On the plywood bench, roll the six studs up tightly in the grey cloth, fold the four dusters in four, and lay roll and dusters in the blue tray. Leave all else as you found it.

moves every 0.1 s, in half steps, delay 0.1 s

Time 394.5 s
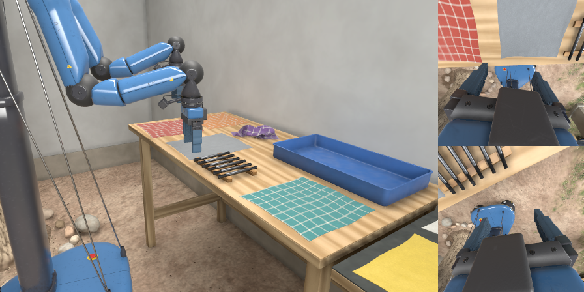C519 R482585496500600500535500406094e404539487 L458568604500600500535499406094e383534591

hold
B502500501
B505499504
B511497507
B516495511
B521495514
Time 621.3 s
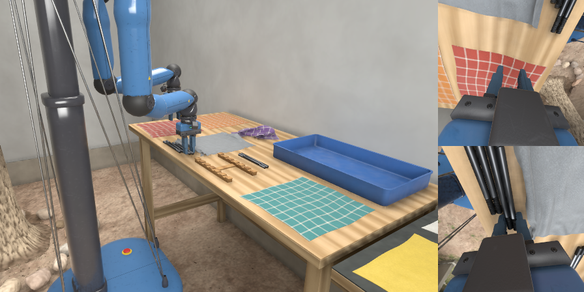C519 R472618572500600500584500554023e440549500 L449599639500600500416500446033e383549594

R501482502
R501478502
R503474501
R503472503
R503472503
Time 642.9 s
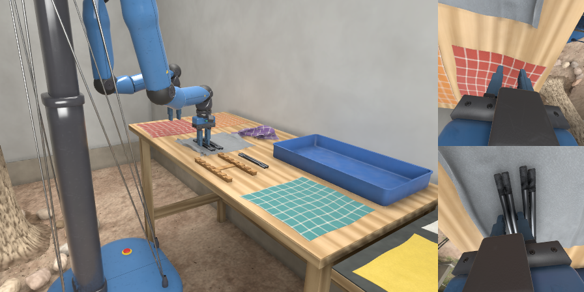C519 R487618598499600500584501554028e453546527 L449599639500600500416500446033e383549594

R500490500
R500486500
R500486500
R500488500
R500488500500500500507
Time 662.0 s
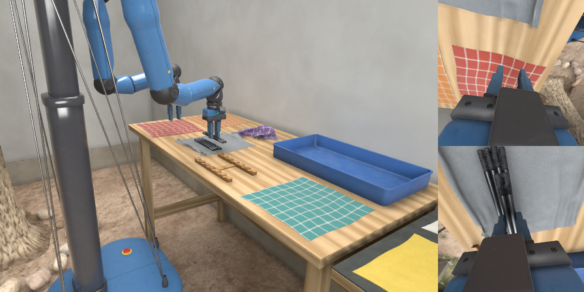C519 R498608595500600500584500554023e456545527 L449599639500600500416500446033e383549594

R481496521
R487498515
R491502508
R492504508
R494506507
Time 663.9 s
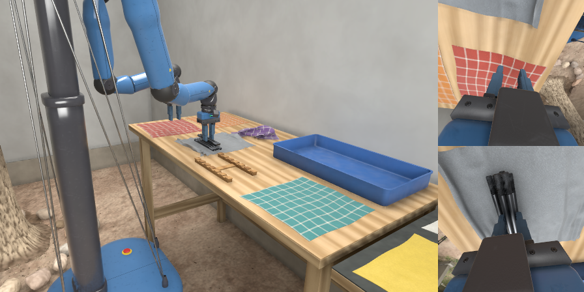C519 R492613602500600500584500554023e456544531 L449599639500600500416500446033e383549594

R500502500
R500502500
R499504498
hold
R500502500
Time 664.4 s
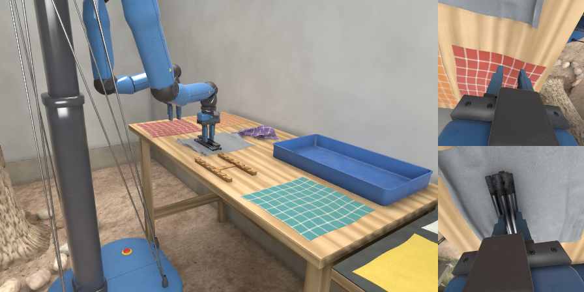C519 R492615602500600500584500554023e456544531 L449599639500600500416500446033e383549594

R500502500
hold
R499500498
hold
hold
hold
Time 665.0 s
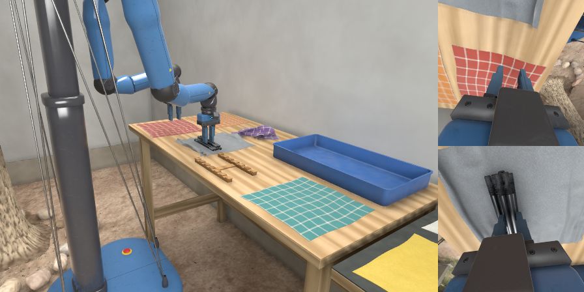C519 R492616602500600500584500554023e456544531 L449599639500600500416500446033e383549594

hold
R498498501500500500509
hold
R500498500500500500510
R500498500500500500504
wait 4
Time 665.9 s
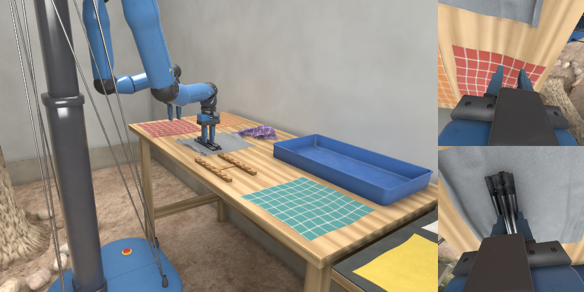C519 R492615602500600500584500554027e456544532 L449599639500600500416500446033e383549594

hold
R500496500
R500492500
R500488500
R499484498500500500503
R500480500
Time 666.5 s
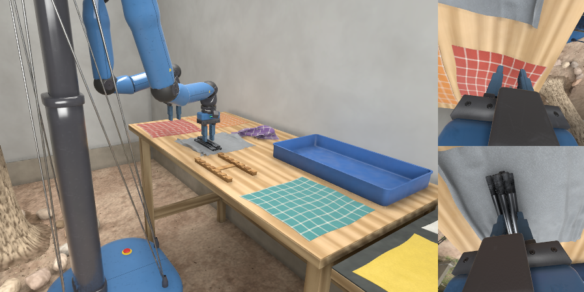C519 R492613602500600500584500554027e456544531 L449599639500600500416500446033e383549594

R500480500
R500482500
R500486500
R500490500
hold
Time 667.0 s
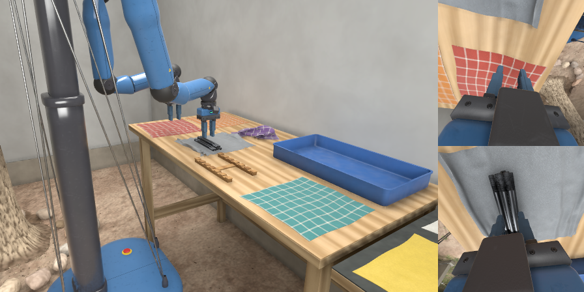C519 R492609602500600500584500554030e456544531 L449599639500600500416500446033e383549594

R500500500
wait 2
R499496498 L502500495
R498490495 L502500490500500500497
R498486490 L504500485
R497482488 L507500482
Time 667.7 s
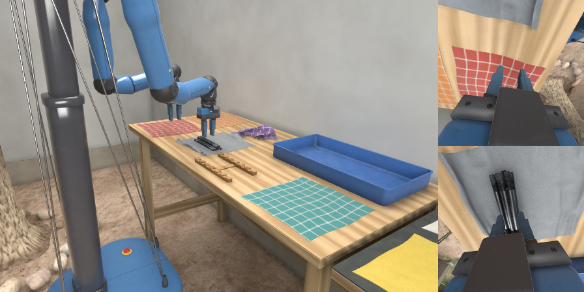C519 R492608601500600500584500554030e455544530 L449600638500600500416500446033e383549594

R496484486 L508502479
R497488484 L507502475
R496492482 L508502473
R496494476 L509502472
R495496469 L509504470
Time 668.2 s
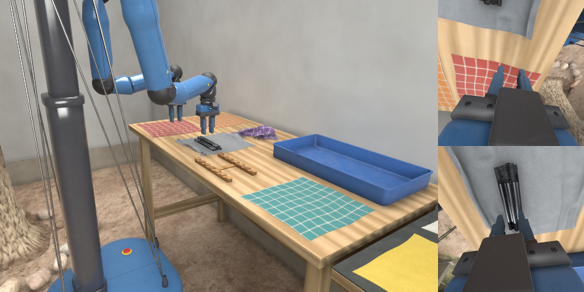C519 R491604597500600500584500554030e454546526 L452600632500600500416500446030e382549594

R496494465 L511504469
R495496459 L511502469500500500497
R496496456500500500497 L510502467
R495496454 L511502469
R494498452 L511502471
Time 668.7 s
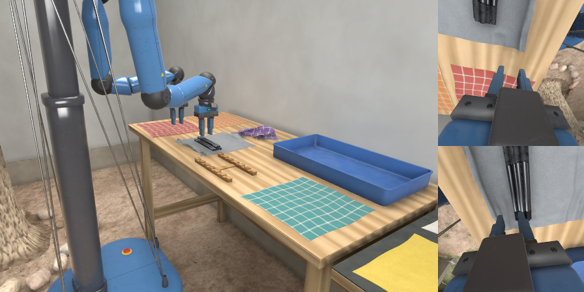C519 R490603587500600500584500554030e450548518 L454601623500600501416500446030e381549593

R494498450 L509502472
R496498451 L508502473
R496498456 L507502477
R496500460 L506502480
R496500467 L506500484
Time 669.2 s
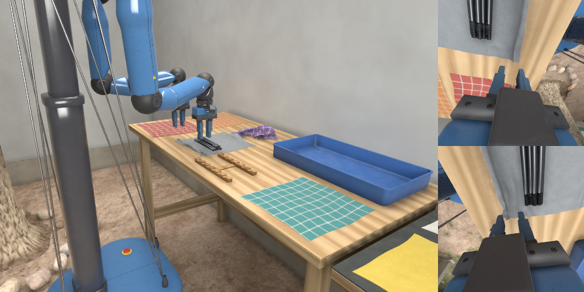C519 R489602575500600501584500554030e444549508 L457602616500600501416500446027e380549594

R499500472 L505500487
R499498483 L503500492
hold
R500500500
hold
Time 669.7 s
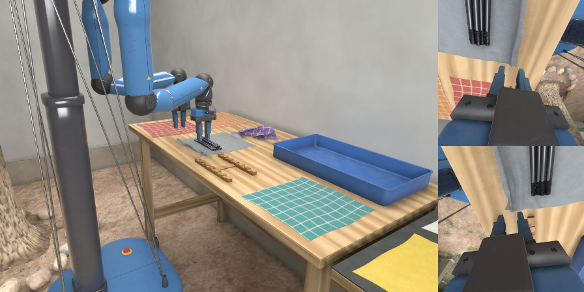C519 R488602568500600500584500554027e441549503 L458602613500600500416500446027e381549594

L500500500
R500508500e501510502 L500508500e500510500
R500522500e501524502 L500522500e500524500
R500536500e501536502 L500536500e500536500
R500542500e501540502 L500542500e500540500
R500540500e500542500 L500540500e500542500
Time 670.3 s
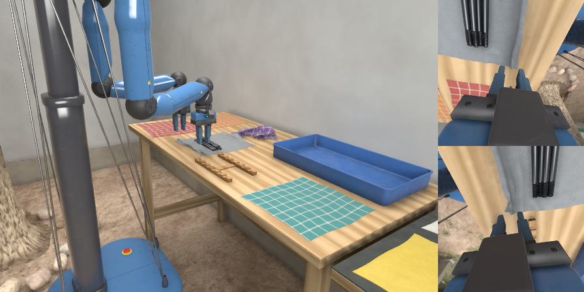C519 R488607568500600500584500554027e441554503 L458607613500600500416500446027e381554594

R500528500e501536502 L500530500e500536500
R500512500
hold
hold
hold
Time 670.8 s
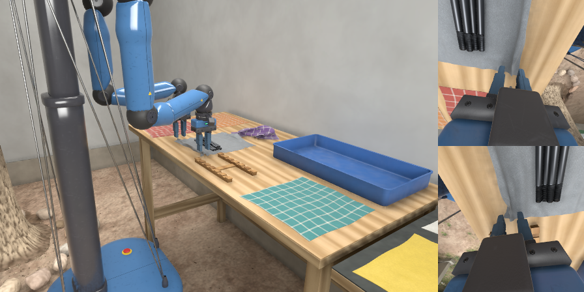C519 R488613568500600500584500554027e441561503 L458613613500600500416500446027e381561594

hold
R500504500 L500504500
R500508500 L500508500
R500512500 L500512500
R497514499 L500516500
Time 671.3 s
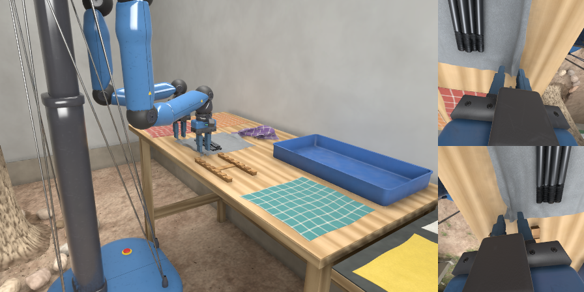C519 R488615568500600500584500554027e441561503 L458614613500600500416500446027e381561594

R497516499 L499516498
R500514500 L500514500
R500512500 L500512500
R500510500 L500510500
L500506500
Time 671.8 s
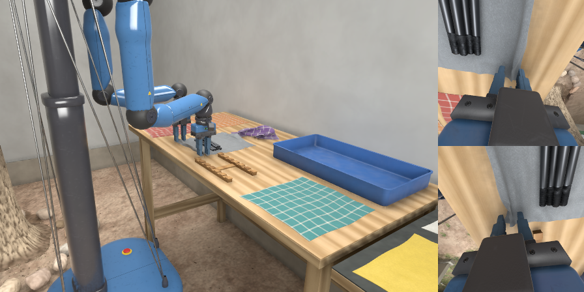C519 R488619568500600500584500554027e441561503 L458618613500600500416500446027e381561594

R500500500500500500497
R500500500500500500509 L500500500500500500497
hold
hold
L500498500500500500508
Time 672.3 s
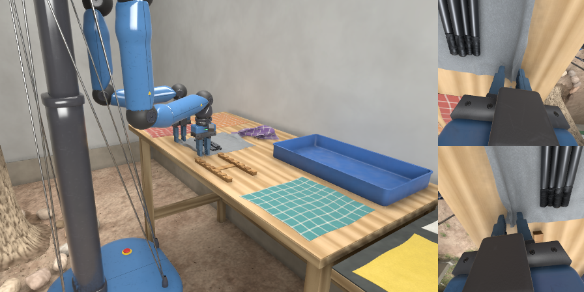C519 R488619568500600500584500554026e441561503 L458619613500600500416500446027e381561594

hold
L500500500
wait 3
R500498500500500500497
hold
hold
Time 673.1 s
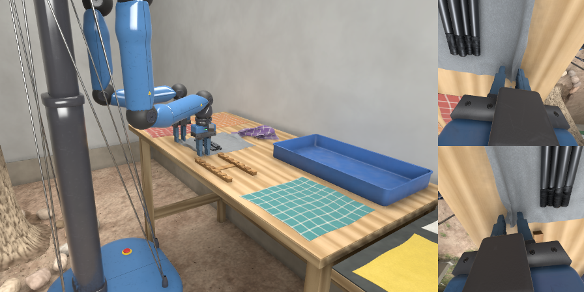C519 R488619568500600500584500554026e441561503 L458619613500600500416500446025e381561594

R500500500500500500508
R500500500500500500490
hold
R500500500500500500497 L500500500500500500496
hold
R501500502 L501500502500500500496
R501500502500500500496
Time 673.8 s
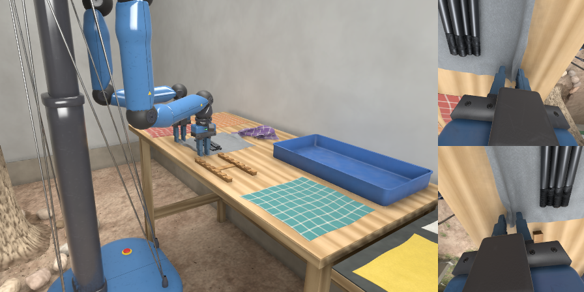C519 R488619568500600500584500554023e441561503 L458619613500600500416500446024e381561594

R500500500500500500508
hold
R500500500500500500497 L500498500500500500495
hold
L502500499
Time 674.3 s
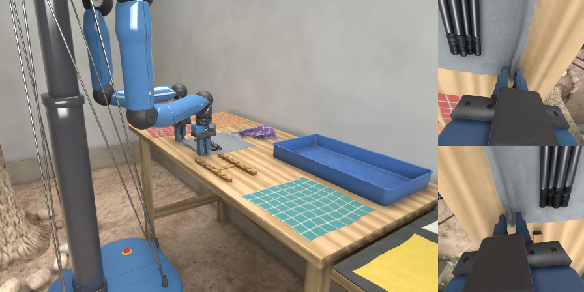C519 R488619568500600500584500554021e441561503 L458619613500600500416500446016e381561594

R502498499500500500495
L500500500
R500500500
R498500501500500500494 L500500500500500500494
hold
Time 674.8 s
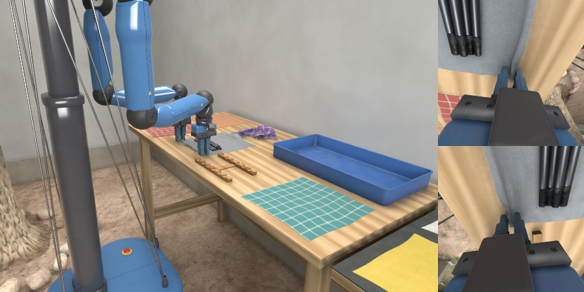C519 R488619568500600500584500554010e441561503 L458619613500600500416500446016e381561594

R500500500
hold
hold
hold
R500500500500500500495 L500500500500500500495
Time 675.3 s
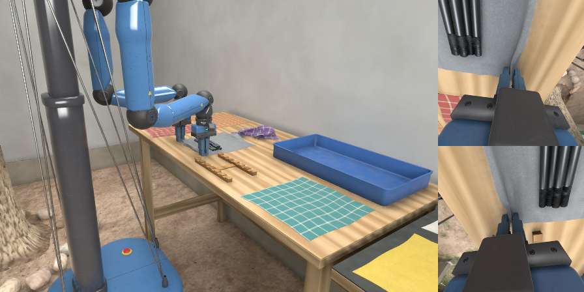C519 R488619568500600500584500554010e441561503 L459619613500600500416500446010e381561594

R500500500500500500495 L500500500500500500495
R500500500500500500495
hold
hold
hold
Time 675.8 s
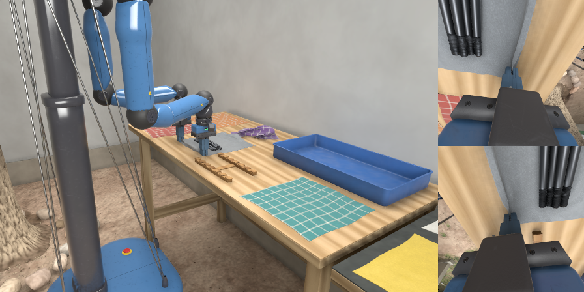C519 R488619568500600500584500554002e441561503 L459619613500600500416500446002e381561594

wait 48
R500496500 L500496500
R500494500 L500494500
R501492502498500501500 L501492502
R503490501 L501490502499500503500
R502488499499500503500 L503488501
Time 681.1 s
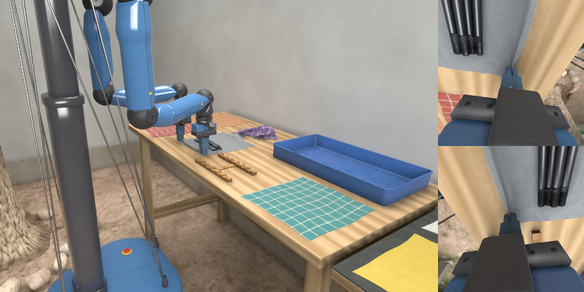C519 R489618568500600499584501554002e442561504 L459618613499600500416500446002e381561594

R502488499499500503500 L503488501499500503500
R503488501497500503500 L503486503497500503500
R503488501 L503486503
R503486503499500503500 L505488502499500503500
R504484505497500503500 L505488502497500503500
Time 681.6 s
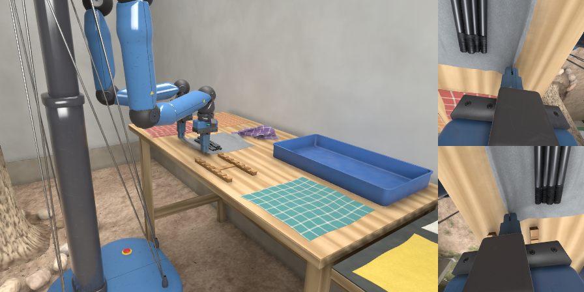C519 R489614568497600498584504554002e443561506 L460614614497600498416497446002e384561595

R507484506497500503500 L507484506497500503500
R509486505497500503500 L510484507497500503500
R511486506498500505500 L511484506497500503500
R511486506498500505500 L510486507498500505500
R510486509497500503500 L511486506498500505500
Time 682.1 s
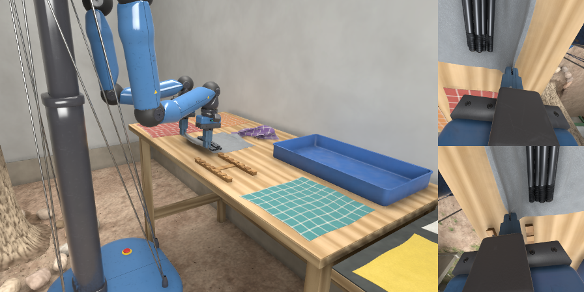C519 R492610570493600496584508554002e446561510 L462610615494600496416492446002e389561596

R510488509497500503500 L511490506497500503500
R512492508497500503500 L512492508497500503500
R514492507497500503500 L513492510
R517492508 L515492509499500503500
R517494508499500503500 L517494508
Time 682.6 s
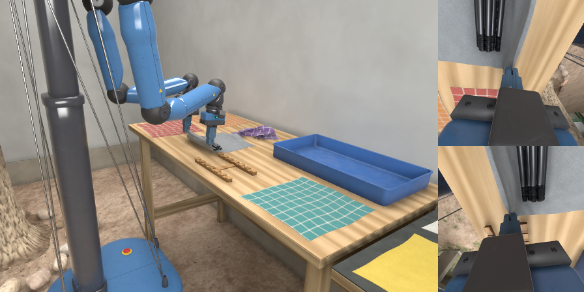C519 R495608572490599493583512554002e450560514 L466608618490599494417488446002e395560598

R517496508 L517494508499500503500
R517494508499500503500 L517494508497500503500
R517496508497500503500 L517496508
R515498509 L517498508499500503500
R515498509499500503500 L515500509497500503500
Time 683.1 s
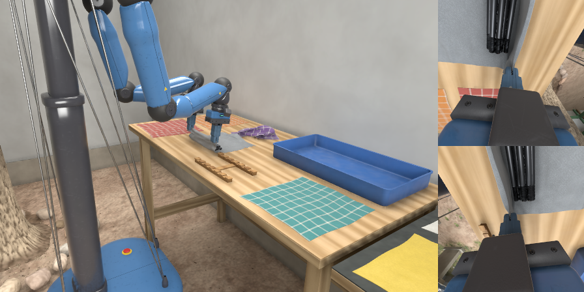C519 R500607575487599492583515554002e455559519 L470606620487599492417485446002e401559600

R515500509497500503500 L513500510497500503500
R513504510497500503500 L513502510497500503500
R513506510498500505500 L515504509498500505500
R515504509498500505500 L512506508498500505500
R512506508495500504500 L512506508497500503500
